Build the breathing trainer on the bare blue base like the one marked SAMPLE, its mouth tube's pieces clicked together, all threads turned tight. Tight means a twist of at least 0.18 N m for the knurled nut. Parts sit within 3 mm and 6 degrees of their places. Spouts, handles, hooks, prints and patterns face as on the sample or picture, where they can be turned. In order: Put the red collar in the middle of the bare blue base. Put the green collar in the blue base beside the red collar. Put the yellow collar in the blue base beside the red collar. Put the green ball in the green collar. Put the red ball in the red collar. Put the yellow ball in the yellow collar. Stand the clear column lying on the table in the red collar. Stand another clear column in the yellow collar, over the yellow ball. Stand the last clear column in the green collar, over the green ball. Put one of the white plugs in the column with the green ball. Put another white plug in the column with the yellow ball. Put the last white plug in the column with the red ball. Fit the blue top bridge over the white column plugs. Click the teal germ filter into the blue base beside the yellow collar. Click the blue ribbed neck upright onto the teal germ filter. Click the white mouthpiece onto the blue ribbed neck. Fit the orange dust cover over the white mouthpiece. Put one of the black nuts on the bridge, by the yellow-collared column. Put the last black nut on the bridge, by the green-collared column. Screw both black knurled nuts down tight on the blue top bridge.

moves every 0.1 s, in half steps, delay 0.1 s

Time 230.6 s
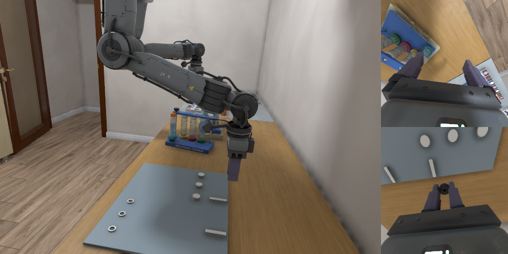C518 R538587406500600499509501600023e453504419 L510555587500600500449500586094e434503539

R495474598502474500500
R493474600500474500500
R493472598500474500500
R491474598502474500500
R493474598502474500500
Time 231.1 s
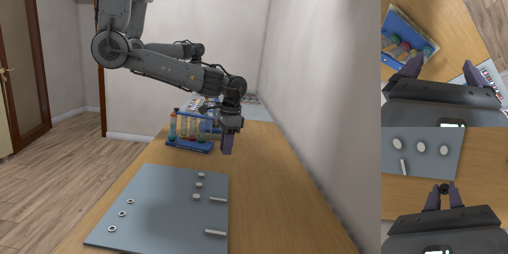C518 R535578437500600500481500598023e449504419 L510555587500600500449500586094e434503539

R493472600500474500500
R495472598500474500500
R495474598502474500500
R493474600502474500500
R493472600500474500500
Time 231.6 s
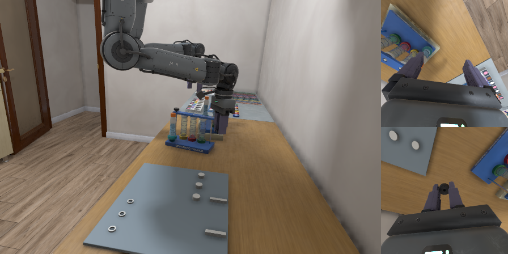C518 R534572462500600500459500591023e454504420 L510555587500600500449500586094e434503539

R493472600500474500500
R493472600500474500500
R493474598500474502500
R495474594502474502500
R494478584502478500500
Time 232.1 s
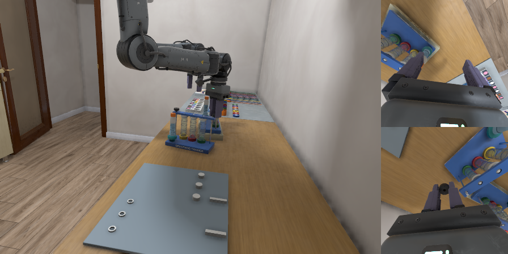C518 R531563492500600500435500576023e467504432 L510555587500600500449500586094e434503539

R495496560500484500500
R496514532500490500500
R499514512
hold
hold
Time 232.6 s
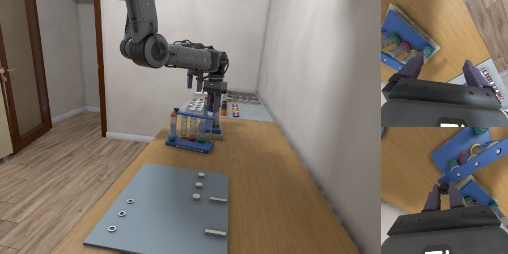C518 R530564504500600500427500569023e471503436 L510555587500600500449500586094e434503539

R500500500
hold
R500508500500502498500
R500514500502506498500
R500512500502514500500
R500506500500522500500
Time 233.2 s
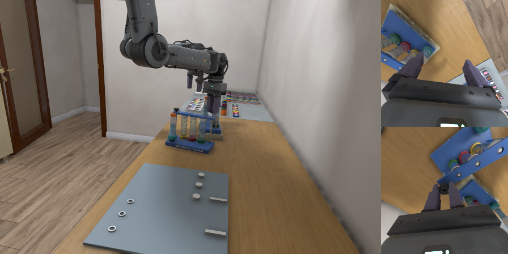C518 R530565504501600501429500570023e471503435 L510555587500600500449500586094e434503539

R500504500500530500500
R500506498500534500500
R500510500500532500500
R500512500500528500500
R500510500500522500500
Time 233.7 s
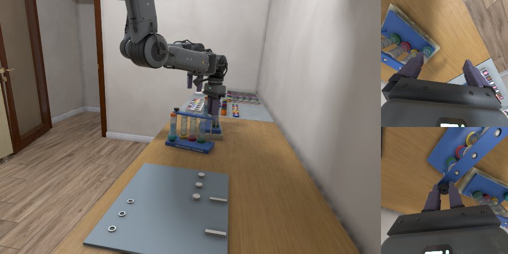C518 R530568503501600501453500588023e470503436 L510555587500600500449500586094e434503539

R498508500500516500500
hold
hold
R498504500500500500510
R498504500498500500509
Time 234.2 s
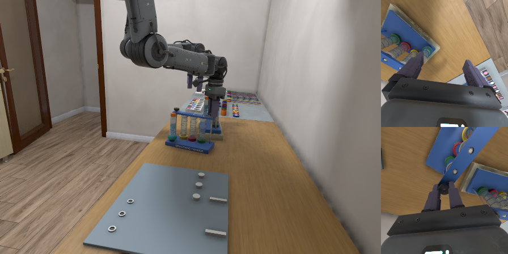C518 R530568503501600501462499593023e470503436 L510555587500600500449500586094e434503539

hold
hold
R500498498
R500482498
R500466500
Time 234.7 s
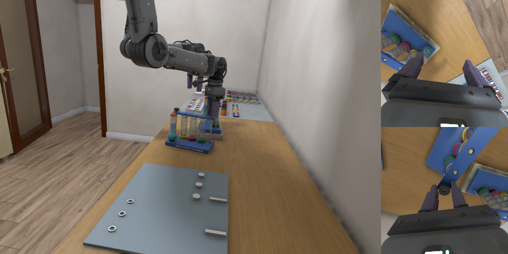C518 R530568503501600500462500593032e470503436 L510555587500600500449500586094e434503539

R502460502
R500464500
R500478500
hold
hold
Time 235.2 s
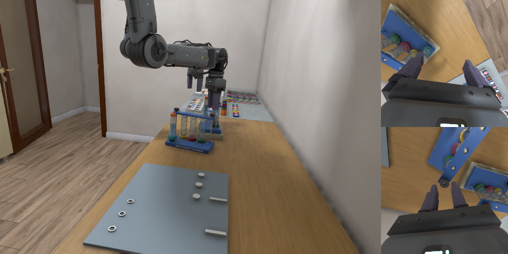C518 R530560503501600500462500592032e470503435 L510555587500600500449500586094e434503539

R500500500
hold
B500498504
B499494513
B498490522
B498486531
B498482539
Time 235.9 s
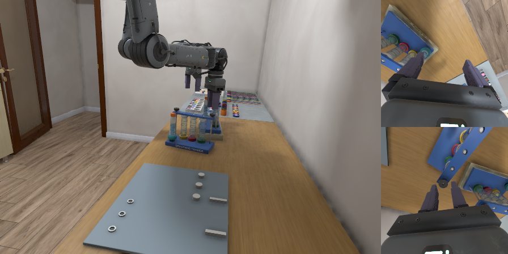C518 R529560504501600500458500591032e473503433 L505555587500600500445500583094e430503534

B498478547
B497475553
B497472560
R500500500502500500500 B497469566
B497467571
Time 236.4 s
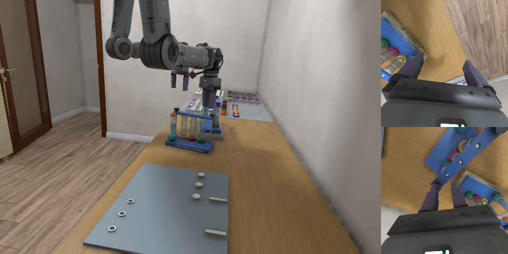C518 R524560508501600500442500582032e481503428 L486555585500600500431500572094e422503520

R500500498 B497465574
B497464576
B497464578
B497464579
B497463579
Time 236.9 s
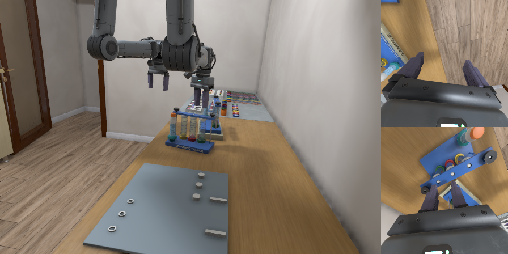C518 R516560510501600501421500562032e497503421 L457555573500600500413500549094e415503494

B497463578
B497465576
B498467572
B498469567
B497471562
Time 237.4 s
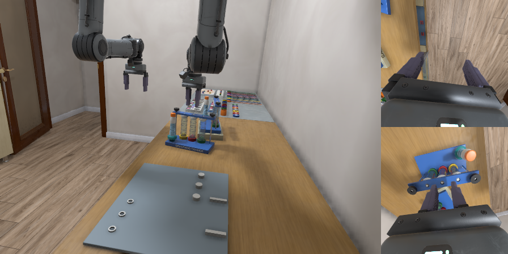C518 R506560511500600501406500533032e518503421 L430555552500600500402500519094e416503460

B497474557
B497477550
B498480542
B498484534
B498488525
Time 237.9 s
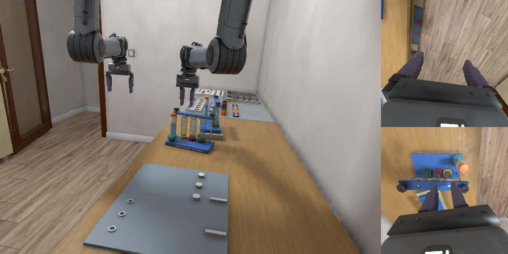C518 R500560510500600501401500515032e527503423 L418555536500600500400500501094e420503446

B499493517
B500497508
hold
hold
hold
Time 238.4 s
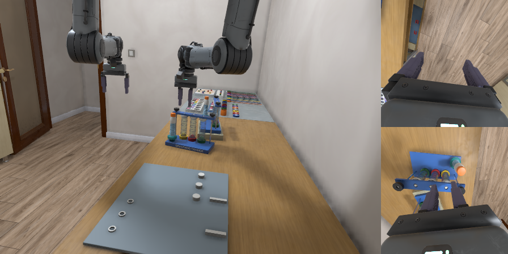C518 R499560509500600501400500510032e531503424 L415555531500600500400500495094e422503441

hold
R510500499500494500503 L510514499500496500460
R521500496500486500500 L523524497500490500460
R535500492500480500500 L545518491500480500460
R543500491500474500500 L564508489500472500500
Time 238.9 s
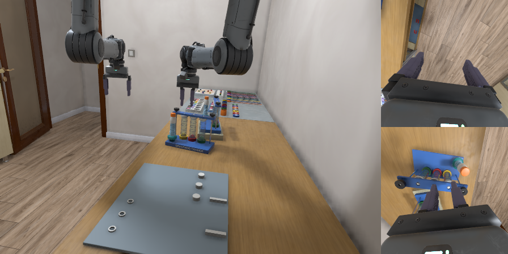C518 R502560509500600501400500503032e531503423 L419558530500600500401500489094e421503440

R549500492498470498500 L576504488500468500500
R551500492498468498500 L580502489500466500460
R551500492500466500500 L580500489500464498471
R551500492500466500500 L580502487500464498500
R553500492500468500500 L580502487500466498500
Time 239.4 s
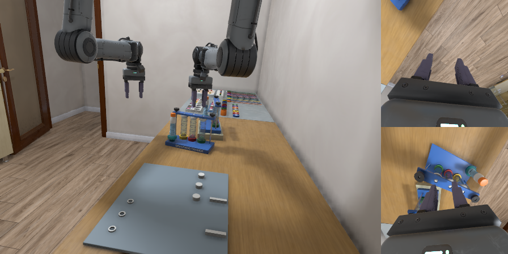C518 R517560506500600501405500469035e533504417 L443559527500600500411500455054e414503442

R551500492500468500500 L578502489500466500500
R549500492498468500500 L580502487500464500500
R545504493498472500500 L580502489500464498500
R531514493500482500500 L580500489500464498500
R517522496500482498500 L580502487500464500500
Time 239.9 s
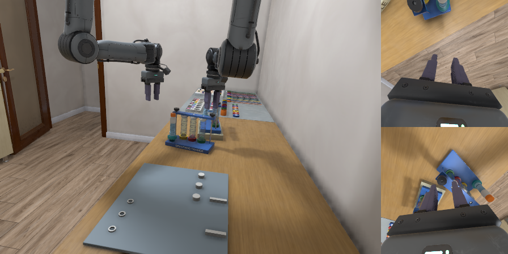C518 R529561504500600500416500446035e533504415 L462559524500600500429500430035e412504449

R508516499500454498500 L580502487500466500500
R504504500500422500500 L580500489500466498500
R500500500500406500500 L576502488500466498500
R498500500500404500500 L568506490500470500500
R500498502500404500500 L549514494500480500500
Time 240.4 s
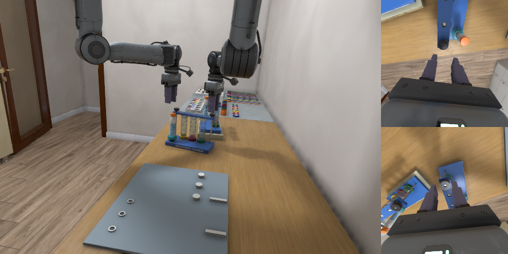C518 R530564503500600500472500404035e535504417 L486560520499600500458500409035e421504461

R500498502500404500500 L528522497500482498500
R498502500498404500500 L510516497500460498500
R500500500498404500500 L502506498500434500500
R500500500500404500500 L500500500500424500500
R500500500500404500500e501498510 L500500500500428500500
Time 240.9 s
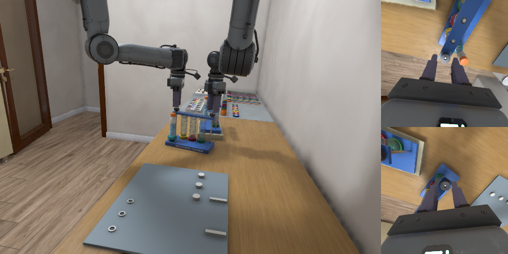C518 R530563504500600500561500421035e535503423 L489563520500600500503500400035e427504462

R500500498500404500500e498500502 L500500498500454500500
R498500500500410500500e498500500
R500500500500444500500
hold
hold
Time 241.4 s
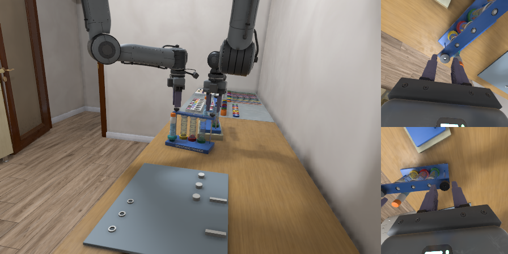C518 R531563504500600500596500471035e535503424 L489563519500600500523500403035e427504463

hold
R498510498 L500510500
R498520496 L500520498
R500524496 L500524496
R498520498 L500520500
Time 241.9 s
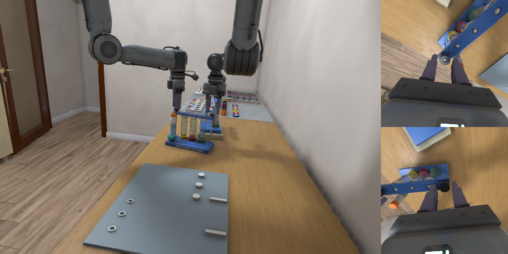C518 R530567503500600500596500471035e540503423 L489567519500600500523500403035e430504460

R500512500500500500500 L500510502500500500500
hold
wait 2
R498500500500500500465 L500500500500500500465
hold
hold
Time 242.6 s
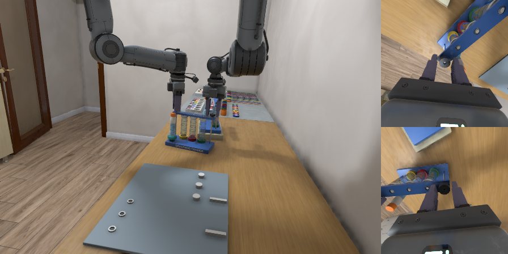C518 R530568503500600500596500471035e542503424 L489568519500600500523500403035e431504460

hold
hold
hold
R500500502 L498502500
hold
R500500502500522500500 L498502500500522500500
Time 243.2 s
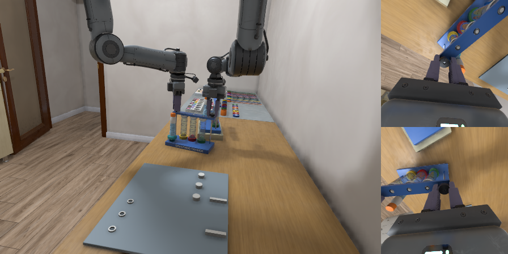C518 R530568503500600500596500471024e542503424 L489568519500600500523500403025e431504459

R500502502500564500500 L498504500500564500500
R500502500500594500500 L498504500500594500500
R500502500502602500500 L498504500500602500500
R500502500502602500500 L498504500500602500500
R500502500500604500500 L498504500500604500500
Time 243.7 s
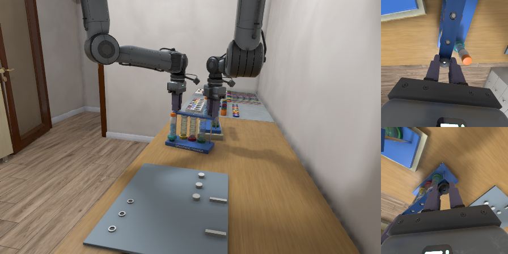C518 R530569503500600500545500411024e538504418 L490568519500600500446500416025e426504458

R502502500500604500500 L498504500500604500500
R502502500502602500500 L498504500500602500500
R502502498502602500500 L498504500500604500500
R502502498502602500500 L498504500500604500500
R502502498500602500500 L498504500500604500500
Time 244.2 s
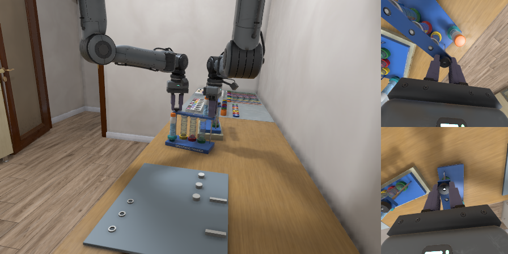C518 R530569503500600500450500413024e537504414 L490568519500600500400500499025e424504457

R500502498500602500500 L498504500500602500500
R500502496500602500500 L498504500500602500500
R500502496500600500500 L498504500500604500500
R500502496500602500500 L498504500500604500500
R500502496500602500500 L498504500500602500500
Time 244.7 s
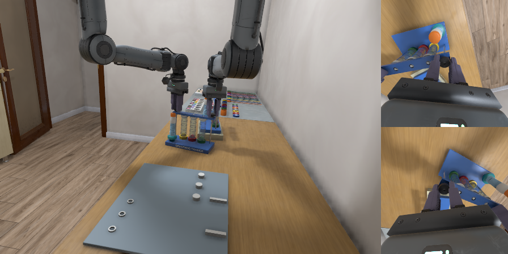C518 R530569503500600500401500484024e536504413 L490568519500600500436500577025e424504458

R500502496500600500500 L498504500500602500500
R498502498500600500500 L498504500500604500500
R498502498500602500500 L498504500500604500500
R498502498500602500500 L498504500500602500500
R498502498500602500500 L498504500500602500500e506496535
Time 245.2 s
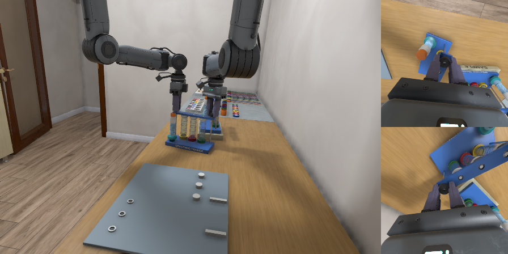C518 R531569503500600500439500580024e534504416 L490568519500600500537500593025e426504462

R498502498500602502500e481496524 L498504500500604500500
R498502498500602502500 L498504500500604500500
R498502500500600500500 L498504500500604500500e498494532
R498502500500600500500 L498504500500602500500e496496516
R498502500502602500500e474496519 L498504500500604500500e496500504
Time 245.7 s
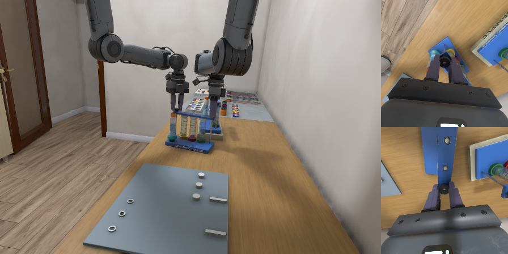C518 R531569503501600500523500597024e531503421 L490568519500600500595500530025e427503470

R498502500502602500500e481498510 L498504500500604500500e496502500
R498502500502602500500e490498503 L498504500500602500500e495500506
R498500502502578500500e494498499 L498504500500578500500e495498507
R498500502502536500500 L498504500500538500500
hold
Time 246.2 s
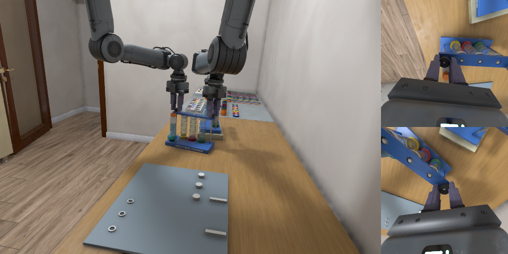C518 R530569503500600500588500548024e527503424 L490569519500600500586500450025e427503470

L498504500500502500500
hold
R498500502500500500511 L498504500500500500510
hold
hold
R498500502502498500500
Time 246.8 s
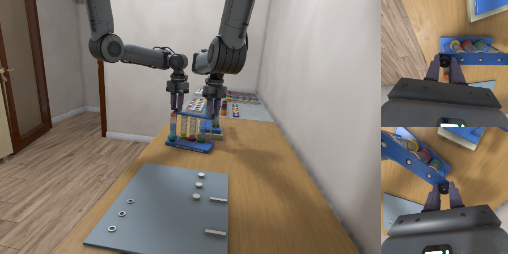C518 R530569503500600500589500546024e527502424 L490569519500600500585500448025e427503471

hold
hold
R502500500500476500500 L500498500500478500500
R502500500500434500500 L500498500500440500500
R502502498500408500500 L500500498500414500500
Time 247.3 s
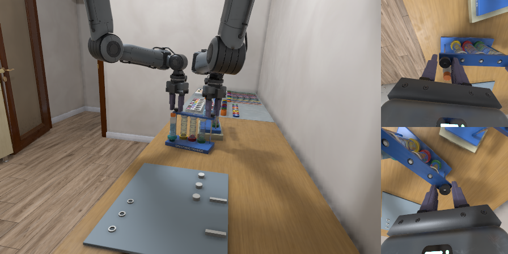C518 R530569503500600500580500560035e529503422 L489569519500600500592500460035e427503468

R500502498500400500500 L502500500500406500500
R498500500500398500500 L500500502502406500500
R500498502500398500500 L500500500502406500500
R500500500500400500500 L498500500500408500500
R500502498500400500500 L500500500500408500500
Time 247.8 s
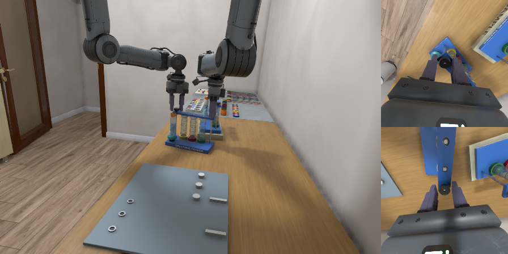C518 R530569503500600500506500600035e533504418 L489569519500600500592500539035e425504463

R500500500500400500500 L500500500500406500500
R500500502500400500500 L500500500500406500500
R500500500500400502500 L500500500500408500500
R500500500500398502500 L500500500502406500500
R500500500500398500500 L500500500502406500500
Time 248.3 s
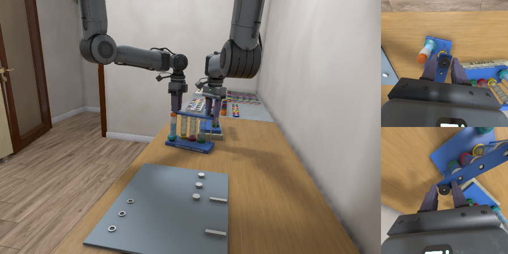C518 R530569503500600500415500552035e535504413 L489569519500600500517500599035e424504458

R500500500500400500500 L500500500500406500500
R500500500500400500500 L502500500500408500500
R500500500500400500500 L500500500500408500500
R500500500500400500500 L500500500500406500500
R500500500500398500500 L500500500500406500500
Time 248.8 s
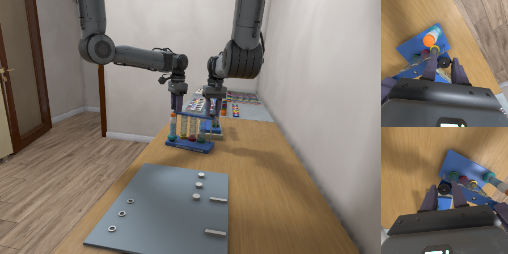C518 R530569503500600500405500468035e536504413 L489569519500600500440500580035e424504457

R500500500500398500500 L500500500500406500500
R500500502500400500500 L500500500500406500500
R500500502500400500500 L500502500500408500500
R500500500498398500500 L500502500500406500500
R500500498498398500500 L502500500500406500500
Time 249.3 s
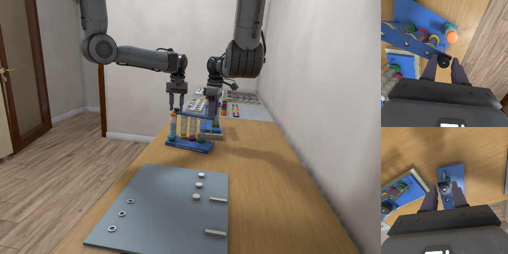C518 R530569503500600501474501403035e538504416 L489569519500600500400500501035e426504457

R500500500500400500500 L502498500500408500500
R500500500500400500500 L500500502500408502500
R500500500500400500500 L498502500500406502500
R500500502500400500465e517494526 L500500500500406500465
R500500500498400500500e506498515 L502500498500406500500e538494504
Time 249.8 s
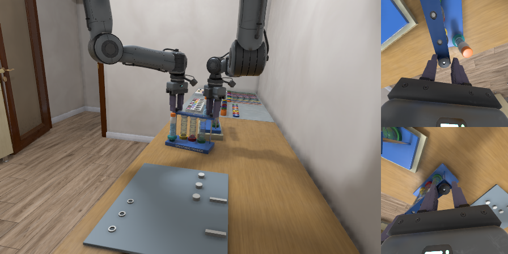C518 R530569503500600501566500425035e542503423 L489569519500600500438500421035e431504459

R500500498498422500500e498500504 L500500500500428500500
R500500500500464500500 L500500500500468500500
R500500500500492500500
hold
hold
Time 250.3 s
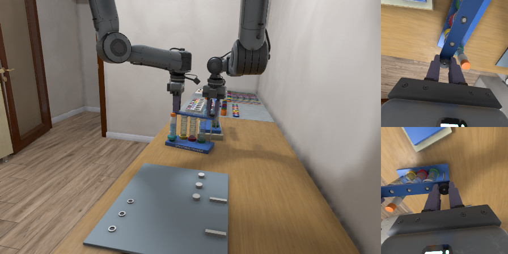C518 R530569503500600500596500471023e543502425 L490569519500600500484500401024e437503459

hold
hold
R500500500500544500500 L498500500500540502500
R500500500500588500500 L498500500500580502500
R500500500500600500500 L498500500500594500500
R500500500500600500500 L498500502500596500500
